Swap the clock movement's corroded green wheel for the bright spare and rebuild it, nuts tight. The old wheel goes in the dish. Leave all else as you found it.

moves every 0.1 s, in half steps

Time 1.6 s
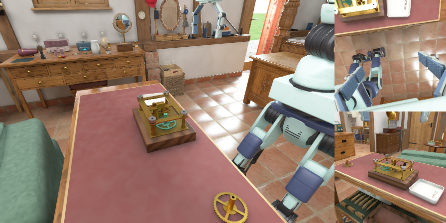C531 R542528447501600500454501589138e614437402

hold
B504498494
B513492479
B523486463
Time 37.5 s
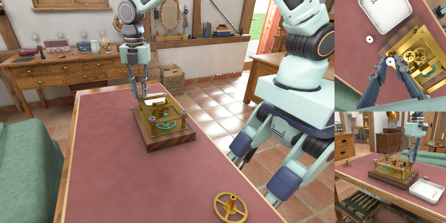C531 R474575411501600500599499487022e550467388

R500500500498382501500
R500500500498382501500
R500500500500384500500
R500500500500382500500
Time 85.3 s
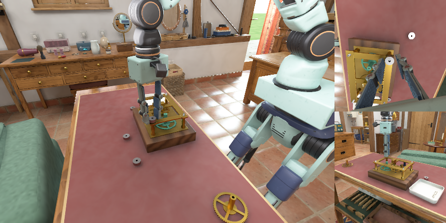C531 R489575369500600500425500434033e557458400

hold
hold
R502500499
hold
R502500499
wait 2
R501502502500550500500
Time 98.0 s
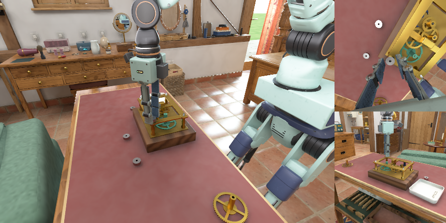C531 R489575369501600500551499586033e563457378

R497500499500616500500
R500500500500618500500
R501500502500618500500
R500500500500618500500
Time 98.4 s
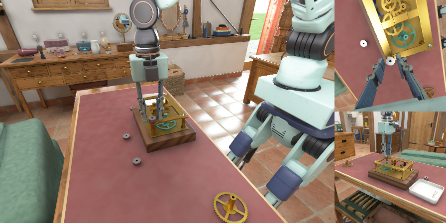C531 R489574370501600500599499515033e564459371

R500500500502618499500
R500500500502612499500e506516460
R500502500500592500500
R500500500500564500481
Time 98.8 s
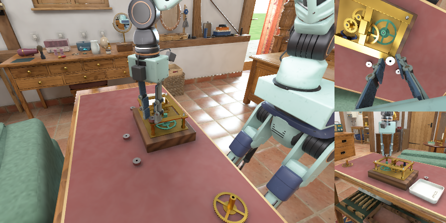C531 R489574369501600500579499438033e565461364

R500500500500538500500
R499500498500518500500
hold
hold
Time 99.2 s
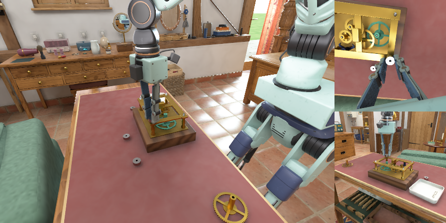C531 R489574369501600500566499425022e566462362

hold
hold
R500500500500454500500
R501500502500410500500
R501500502500394500500
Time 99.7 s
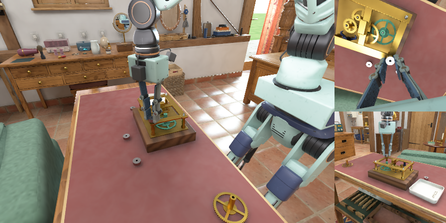C531 R489574369501600500582499443022e565461365

R501500502500392500500
R501500502498392501500
R501500502498392501500
R500500500500390500500
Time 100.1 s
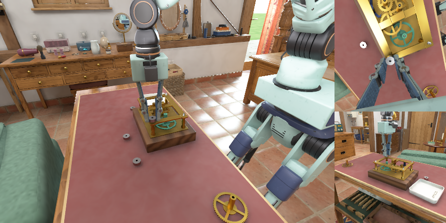C531 R489574369501600500595499530022e564458372

R498500501500392500500
R498500501500394500500
R498500501500392500500
R498500501500392500500
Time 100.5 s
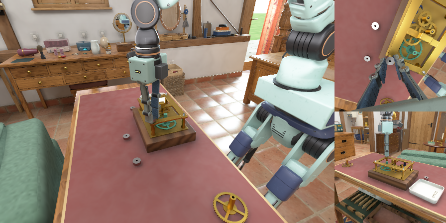C531 R489574369501600500543499590022e563457379

R498500501500392500500
R498500501498392501500
R498500501498390501500
R500500500500392500500
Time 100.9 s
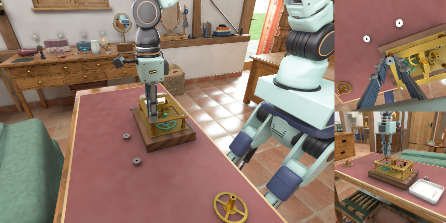C531 R489574369501600500463500593022e561456385

R499500498500392500500
R499500498500392500500
R499502498500390500500
R499502498500390500500
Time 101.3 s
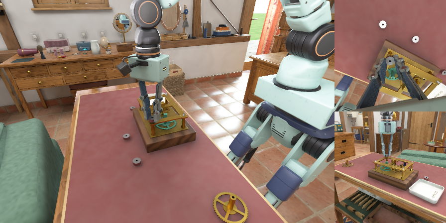C531 R489574369501600501407501536022e560457391

R500502500500392500500
R502502499500392500500
R502502499500392500500
R502502499499392498500
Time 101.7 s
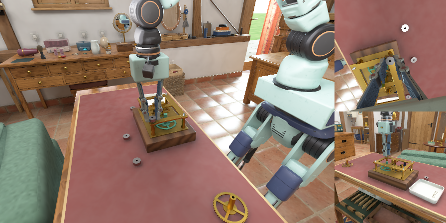C531 R489574369500600501410501457022e558457397

R502502499499392498500
R502500499499390498500
R502498499500394500500
R502498499500434500500
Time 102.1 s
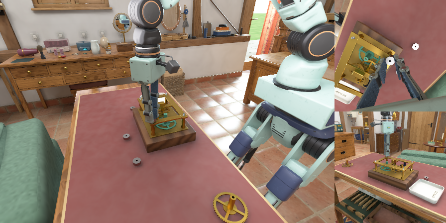C531 R489574369501600500461501408022e556459404

R503498501500476500500
R503500501499496498500
hold
hold
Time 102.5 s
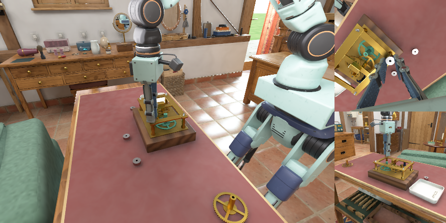C531 R489574369501600500481500402022e556459405

R502490499
R499480498502504499500
R489476494500514500500
R469484490500530500500
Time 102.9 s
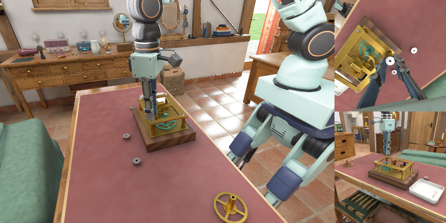C531 R488571368501600500476500403022e557459404

R443502480500562500500
R423524471500590500500
R428548472500602500500
R442568478501606502500
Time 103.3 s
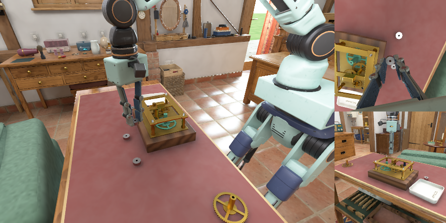C531 R474576363503600500425502434022e547470396

R466580487502596504500
R487584495500578504500
R498578501499548503500
R501564502498518501500
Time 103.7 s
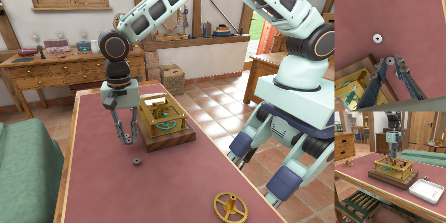C531 R470591362501600500402501482022e541479389

R500542500
R500520500
R500506500
hold
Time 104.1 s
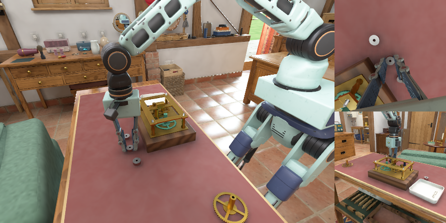C531 R470599362501600500401501486022e539482389

hold
R500500500500500500511
hold
hold
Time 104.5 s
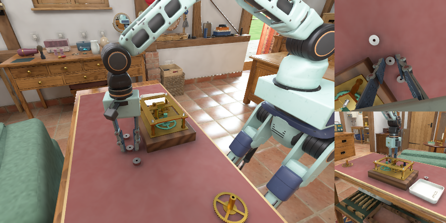C531 R470599362501600500401501486033e539482389

hold
hold
R500492500
R500480500
R503456501500504500500
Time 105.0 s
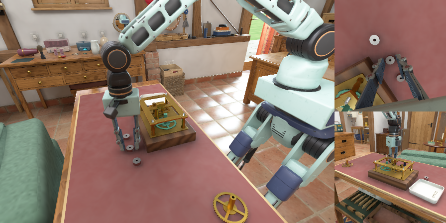C531 R470597362501600500401501486033e540481389

R503432503502514499496
R511416515502546499500
R525414530500580500500
R545418554500600500500
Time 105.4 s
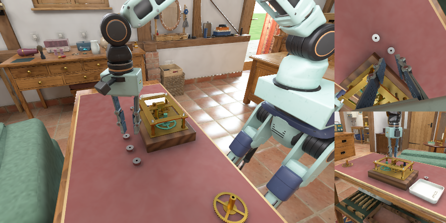C531 R473581365501600500402501520029e547470389

R558426575500608500500
R569450587499610498500
R570476591499606498500
R564494583501578497500
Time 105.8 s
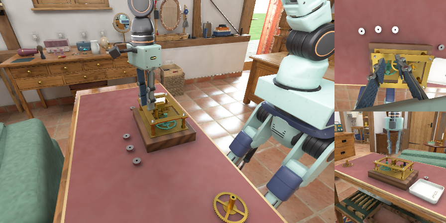C531 R485569380500600500439500579029e562454393

R557498571501550497500
R539500551501524497500
R519500527
R507502510502500499500
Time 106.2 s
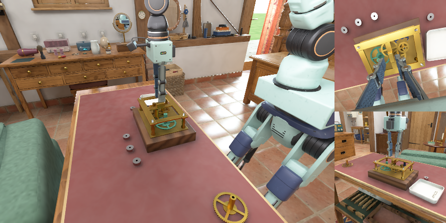C531 R495569394501600500468501595029e568450396

hold
hold
hold
hold
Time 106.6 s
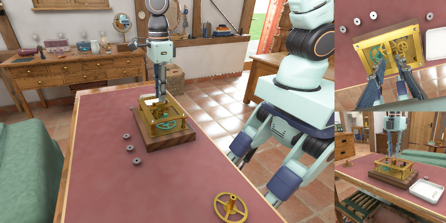C531 R495569394501600500468500595029e569450396

R498508501
R496516502
R496526502
R497528499
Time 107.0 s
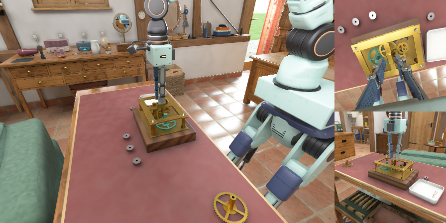C531 R495572395501600500468500595029e567451396

R500522500
R500514500
hold
hold
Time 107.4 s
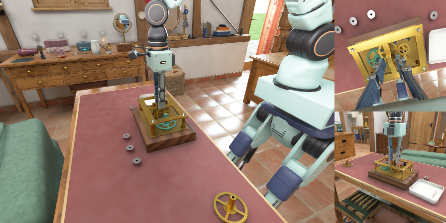C531 R495575395501600500468500595029e565452396

R500500500500500500478
hold
hold
hold
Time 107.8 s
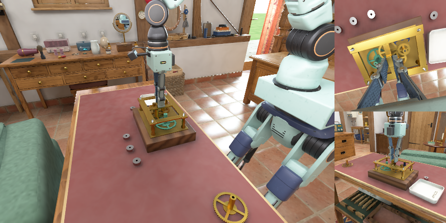C531 R495576395501600500468500595015e565452396

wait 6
R500498500
hold
hold
R500488500
R500476500
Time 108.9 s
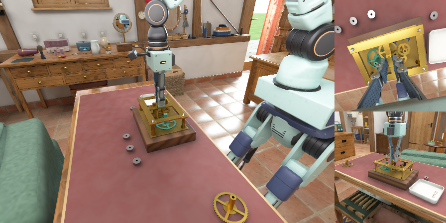C531 R495575395501600500468500595015e565452396

R499466498
R503464492500506500500
R511476471500530500500
R518488448500556500500
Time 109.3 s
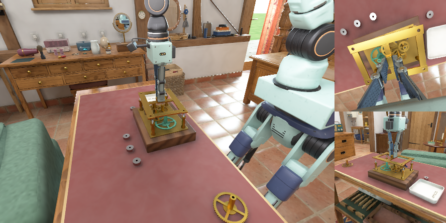C531 R496569392501600500477500597015e569450394

R529496419500582500500
R536498400500600500500
R539498392500606500500
R540498391499608498500
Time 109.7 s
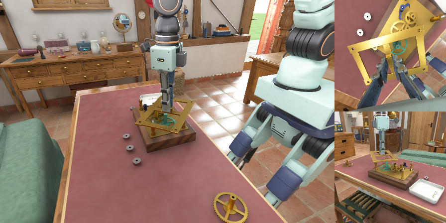C531 R503568372501600501546499589015e574448383

R541498393499606498500
R541500393500600500500
R536508405500568500500
R527520424498532501500
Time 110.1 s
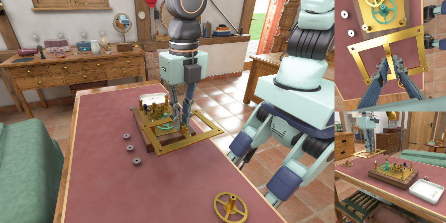C531 R511569352501600501590499543015e580449371

R516544453497512499500
R508564479
R502580495
R500582500
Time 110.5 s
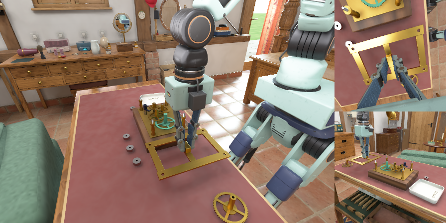C531 R514580343502600500594498535015e575454365

R500576500
R498564501
R500542500
R500520500
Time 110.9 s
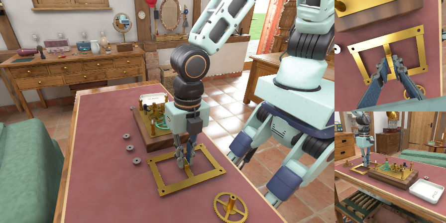C531 R514597343502600500594499535015e568461361

R501504502
hold
hold
R500500500500502500514
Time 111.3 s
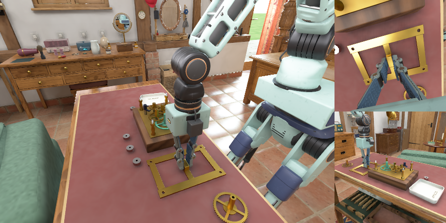C531 R514598343501600500594499535015e568461361

hold
hold
hold
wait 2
R500498500
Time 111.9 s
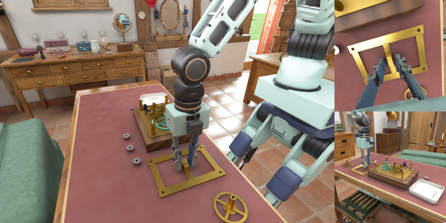C531 R514598343501600500594499534029e568461361

R500490500
R501470502
R500446504
R495430518500484500496
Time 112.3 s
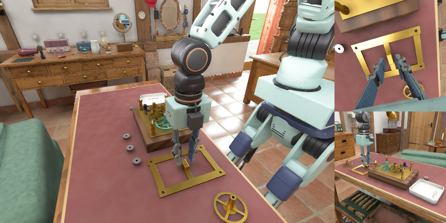C531 R514591343501600500594499534029e571458363

R484422538500458500500
R474428564500432500500
R465444586500410500500
R457464599500398500500
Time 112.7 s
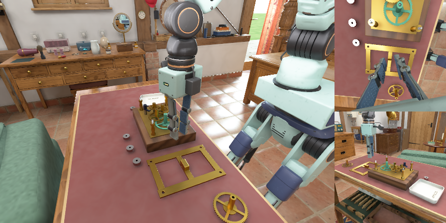C531 R508576356501600500568500573025e574450375

R457484603502396499500
R459496602502412499500
R457500603500442500500
R459500602500470500500
